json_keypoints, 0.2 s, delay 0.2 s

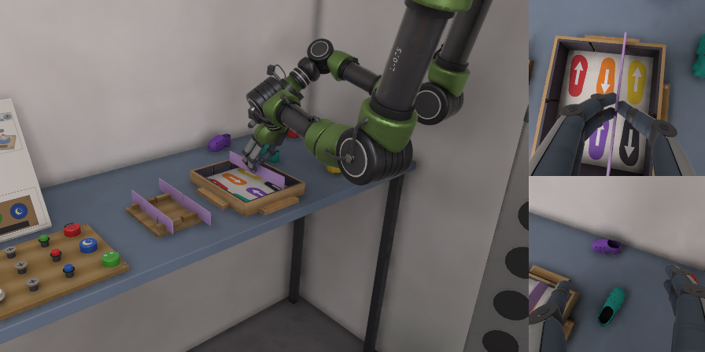R 618 -245 131, 67 -3 -74, 9 -99 11, 126, tips 0 -75 146, 12 74 147, -12 74 147. L 534 -56 59, 42 -4 -91, -29 -95 -9, 0, tips 0 7 144, 12 -7 146, -12 -7 146. Base. Camera -73 990 594, 44 -79 -42, -87 -50 4
{"right": {"points": [538.1, -241.9, 220.8, 611.9, -173.0, 123.2, 624.4, -317.6, 139.8], "thumb": [0.0, -74.9, 145.6], "index": [11.5, 73.7, 146.7], "middle": [-11.5, 73.7, 146.7]}, "left": {"points": [483.7, -51.3, 168.1, 530.7, -65.4, 58.2, 536.6, -46.4, 60.0], "thumb": [0.0, 7.2, 144.4], "index": [11.5, -7.2, 146.4], "middle": [-11.5, -7.2, 146.3]}, "base": [0.0, 0.0, 0.000]}

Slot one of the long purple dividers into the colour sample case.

{"right": {"points": [538.2, -241.9, 220.8, 611.9, -173.1, 123.0, 624.4, -317.7, 139.8], "index": [11.5, 73.6, 146.8], "middle": [-11.5, 73.6, 146.8]}, "left": {"points": [480.9, -50.1, 149.5, 529.7, -65.1, 40.5, 535.5, -46.0, 42.3], "thumb": [0.0, -6.0, 138.2], "index": [11.5, 5.6, 140.5], "middle": [-11.5, 5.6, 140.3]}, "base": [0.1, 0.1, 0.000]}
